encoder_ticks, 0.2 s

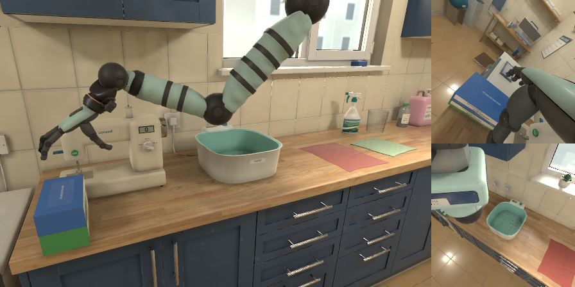R joints -27 34 83 -49 -76 26, 516 373 230, 7 -5 -100, 64 77 0, 96, tips 15 -34 109, 28 127 110, 5 127 111, -18 127 107, -44 120 88. Torso joints 494. Base. Camera -130 845 500, 41 -86 -32, -90 -43 0
1746,2433,2989,1495,1186,2339,96,15,-34,109,28,127,110,5,127,111,-18,127,107,-44,120,88,494,0,0,2048

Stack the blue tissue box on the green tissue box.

done
